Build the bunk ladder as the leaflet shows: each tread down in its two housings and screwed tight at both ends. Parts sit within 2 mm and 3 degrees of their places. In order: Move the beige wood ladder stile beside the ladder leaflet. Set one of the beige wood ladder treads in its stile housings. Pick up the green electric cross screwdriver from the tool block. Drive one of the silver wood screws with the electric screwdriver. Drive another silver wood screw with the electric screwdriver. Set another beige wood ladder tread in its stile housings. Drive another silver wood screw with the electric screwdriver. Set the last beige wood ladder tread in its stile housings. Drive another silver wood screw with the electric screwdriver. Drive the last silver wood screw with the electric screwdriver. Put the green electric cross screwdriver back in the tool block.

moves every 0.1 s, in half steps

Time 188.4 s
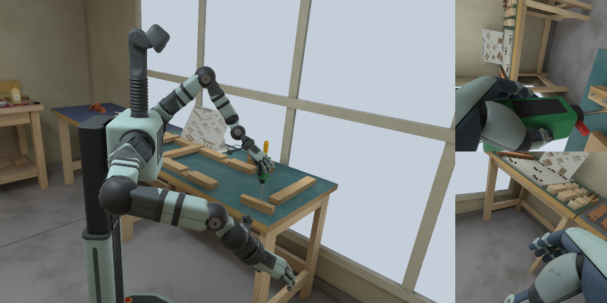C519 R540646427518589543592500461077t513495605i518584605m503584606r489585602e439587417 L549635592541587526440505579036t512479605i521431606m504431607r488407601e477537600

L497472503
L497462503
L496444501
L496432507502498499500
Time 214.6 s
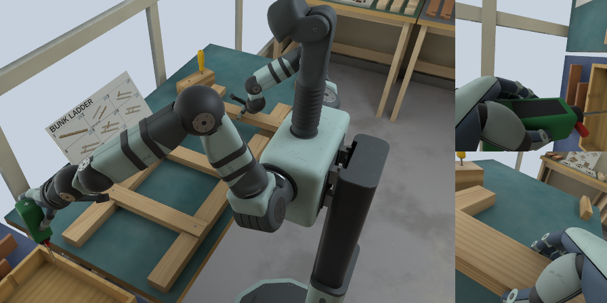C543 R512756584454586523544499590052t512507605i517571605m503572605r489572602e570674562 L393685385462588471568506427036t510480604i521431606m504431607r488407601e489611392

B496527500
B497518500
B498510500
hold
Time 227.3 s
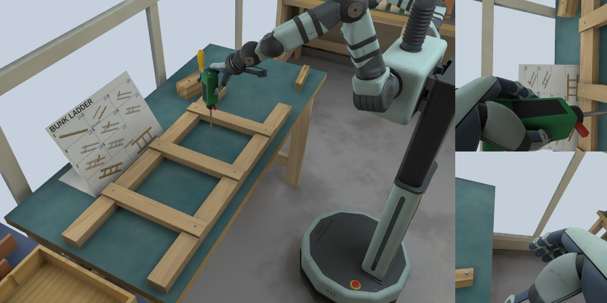C543 R630719710459589479453499588078t512494604i518584605m503584606r490585603e715676655 L489685523457588478554506416036t510480604i521431606m504431607r488407601e583611510

B489440490
B489441490
B489442490
B489446490
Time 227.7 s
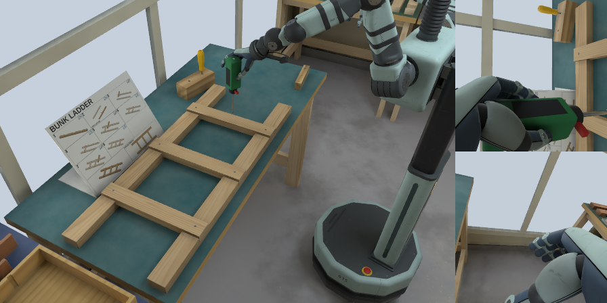C543 R654719728458589480455499589078t512494604i518584605m503584606r490585603e737676670 L508685545456587479552505415036t510480604i521431606m504431607r488407601e601611530

B490448491
B491452492
B492456493
B492459493
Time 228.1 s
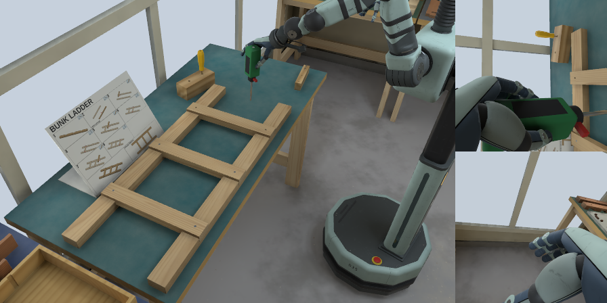C543 R675719742457588481458499591078t512494604i518584605m503584606r490585603e756676682 L524684563455587480549506413036t510480604i521431606m504431607r488407601e616611545

B493462493
B494466494
B494470495
B495474496
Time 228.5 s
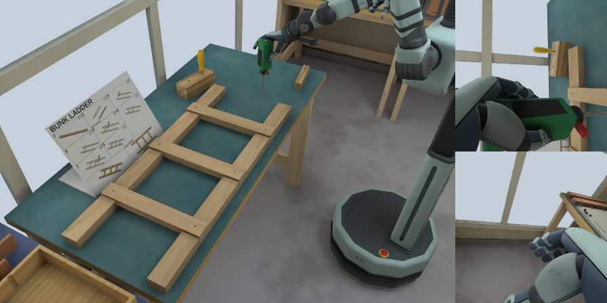C543 R689719752457589482459499591078t512494604i518584605m503584606r490585603e770676690 L535685575455587481548505412036t510480604i521431606m504431607r488407601e628611556

B496479496
B497483497
B498487498
B499492499
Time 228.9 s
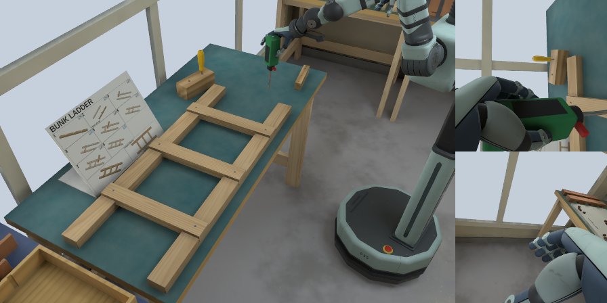C543 R697719757457589482460499592078t512494604i518584605m503584606r490585603e777676695 L541685581455587481547505412036t510480604i521431606m504431607r488407601e633611561

hold
hold
hold
hold
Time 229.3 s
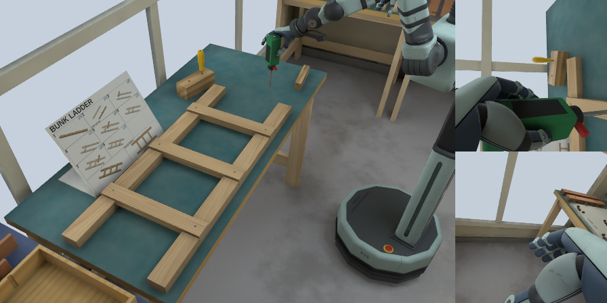C543 R697719757457589482460499592078t512494604i518584605m503584606r490585603e778676695 L542685582455588482547505412036t510480604i521431606m504431607r488407601e634611562

L502498506500502500500
L502504524500506500500
L500510544500510500500e482508504
L500518562500514500500e478512504
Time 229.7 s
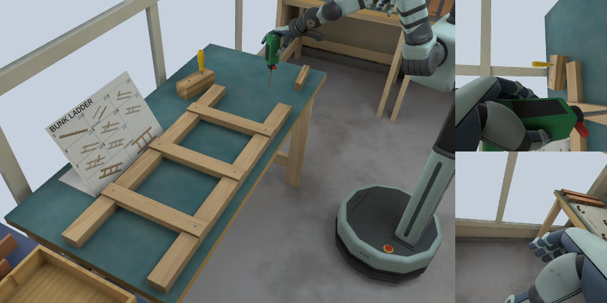C543 R698719757457589482460499592078t512494604i518584605m503584606r490585603e778676695 L542686587455588483544505410036t510480604i521432606m504431607r488407601e633611563

L501522578502520500500e472516508
L507530596502524500500e466520516
L515534612502526500500e462522520
L525540624500528500500e460528526
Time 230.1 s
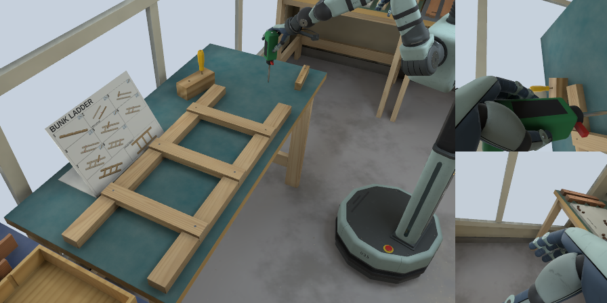C543 R697719757457589482460499592078t512494604i518584605m503584606r490585603e778676695 L542693607453588491529506404036t510480604i521432606m504431607r488407601e626615565

L535540636500530502500e460534532
L547542638502530500500e462536536
L561542642502532500500e464540542
L571542642502532500500e468542548
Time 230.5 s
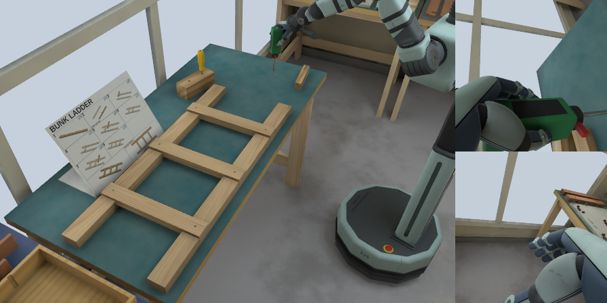C543 R698719757457589482460499592078t512494604i518584605m503584606r490585603e778677695 L551702637452588502507505400036t510480604i521432606m504431607r488407601e619622573

L581538639502530500500e472544552
L587530629502526500500e478542552
L593524619502524500500e486540550
L593516607502522500500e490540550
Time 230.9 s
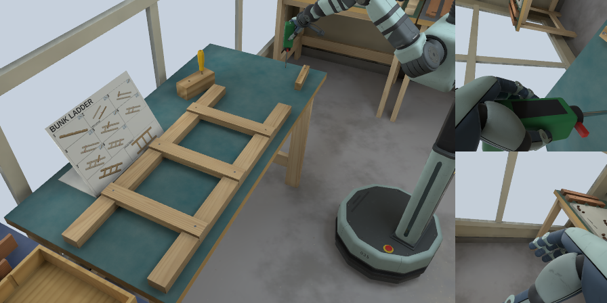C543 R698719757457589482460499592078t512494604i518584605m503584606r490585603e778677695 L569709666453588511487506401036t510480604i521432606m504431607r488407601e615630583

L591510593502518498500e496536546
L583504579502516498500e500532542
L576500565502512500500e502530538
L566494552502510500500e502526532
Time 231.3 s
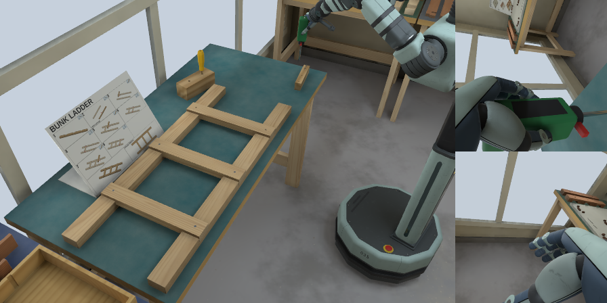C543 R698719757457589482460499592078t512494604i518584605m503584606r490585603e778677695 L586712685456588517476506403036t510480604i521432606m504431607r488407601e614637592

L552492538502508500500e504520526
L536492526e504516522
L524494514
L510496502500502500500
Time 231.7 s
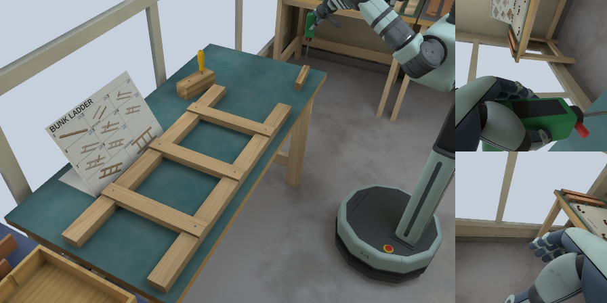C543 R698719757457589482460499592078t512494604i518584605m503584606r490585603e778677695 L594711692456588519472507404036t510480604i521432606m504431607r488407601e615639595

hold
L500496496
hold
hold
hold
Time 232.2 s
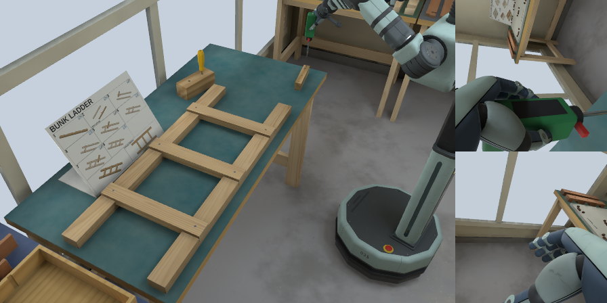C543 R698719757457589482460499592078t512494604i518584605m503584606r490585603e778677695 L595711692456588519472506404036t510480604i521432606m504431607r488407601e615639596

hold
hold
L500496498
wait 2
L502520494
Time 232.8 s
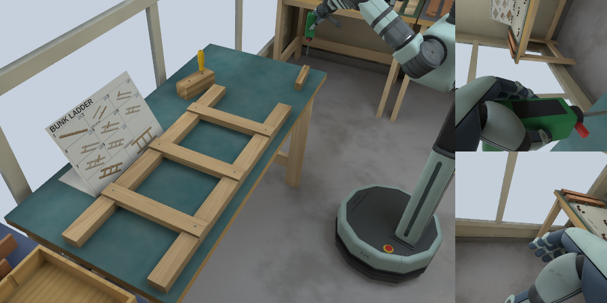C543 R698719757457589482460499592078t512494604i518584605m503584606r490585603e778677695 L595711692456588519472506404036t510480604i521432606m504431607r488407601e615640596

L502542492
L502556492502500498500
L500550494
L500530496
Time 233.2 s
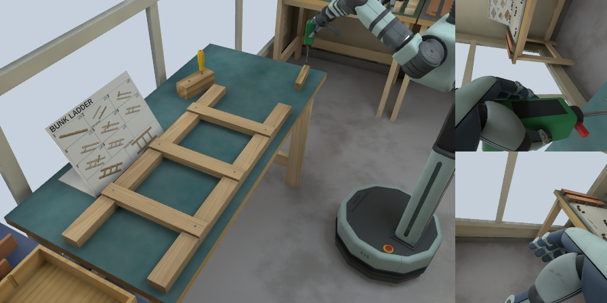C543 R698719757457589482460499592078t512494604i518584605m503584606r490585603e778677695 L595721692457588519472507404036t510480604i521432606m504431607r488406601e613645598

L500508496
hold
hold
hold
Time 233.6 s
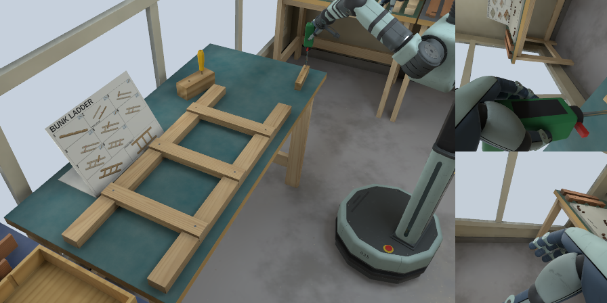C543 R698719757457589482460499592078t512494604i518584605m503584606r490585603e778677695 L595723692457588520472507404036t510480604i521432606m504431607r488406601e613646598

hold
hold
L500496496
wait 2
L500500496500500502500
L500504498
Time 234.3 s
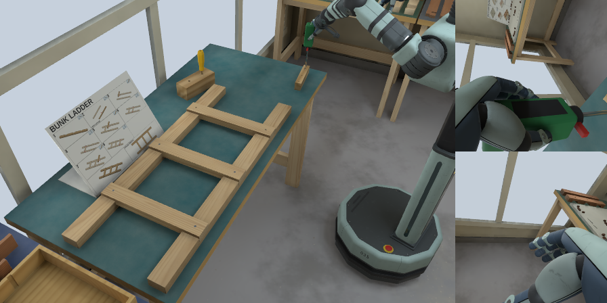C543 R698719757457589482460499592078t512494604i518584605m503584606r490585603e778677695 L594723692457588519472507404036t510480604i521432606m504431607r488406601e613646598

L502506498
L502506496
hold
hold
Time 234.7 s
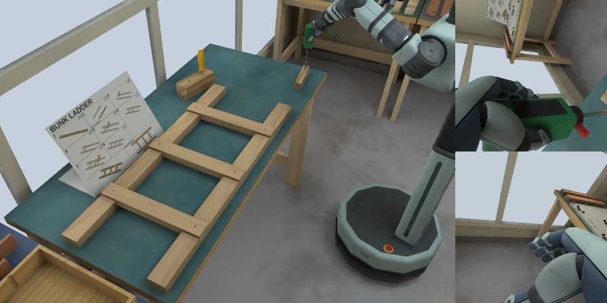C543 R698719757457589482460499592078t512494604i518584605m503584606r490585603e778677695 L595725692457588519472507404036t510480604i521432606m504431607r488406601e613647599

hold
hold
L502498498
L502500496
L502508496
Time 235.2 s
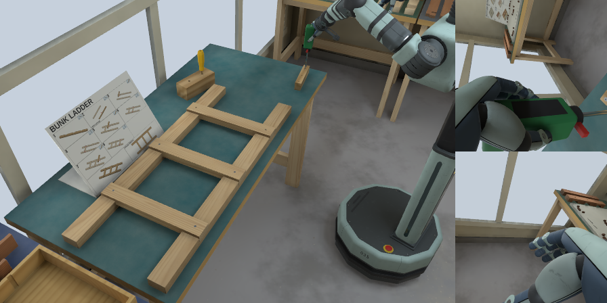C543 R698719757457589482460499592078t512494604i518584605m503584606r490585603e778677695 L595725692457588519472507404036t510480604i521432606m504431607r488406601e613647599

L500512496
L500508496
L500506494498500500500t507464484
Lt508464484
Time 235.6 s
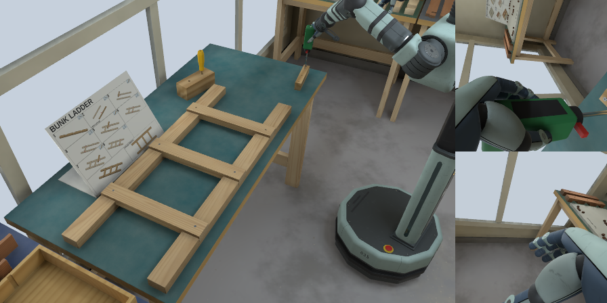C543 R698719757457589482460499592078t512494604i518584605m503584606r490585603e778677695 L595726692456588519472507404036t511480605i521432606m503431607r488406600e613648599

L500506496
L502500496
L502496496t504463484
L502496496500500500500t503463484
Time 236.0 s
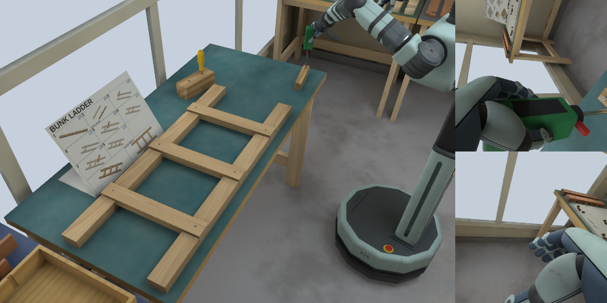C543 R698719757457589482460499592078t512494604i518584605m503584606r490585603e778677695 L595727692456588519472506404036t512480605i521431606m503431607r488407601e613648599

hold
hold
L498496496
hold
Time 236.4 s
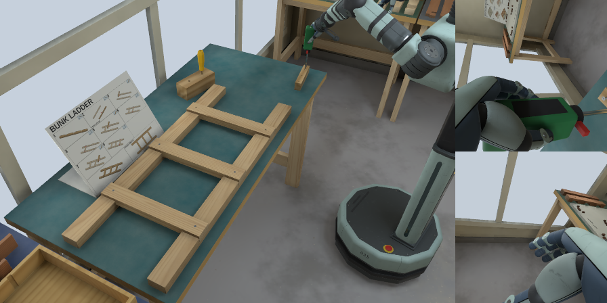C543 R698719757457589482460499592078t512494604i518584605m503584606r490585603e778677695 L594727692456588519472506404036t512480605i521431606m504431607r488407601e613647599

L498496494
L500494494
L502494494
L504494498
